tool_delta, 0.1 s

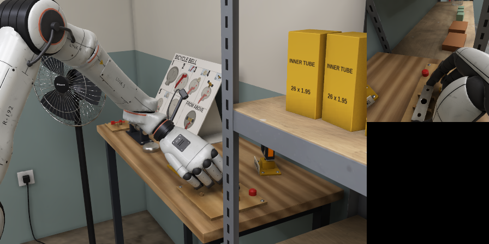R 91 478 1014, 56 78 27, 44 0 -90, 51, tips 22 16 176, 22 115 178, 9 62 97, -14 57 87, -30 57 78. Camera 506, -1 30 95, 100 4 0

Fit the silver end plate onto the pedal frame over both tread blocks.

R503500497500500500485t501510499i501492499m501500496r499501496l500501497
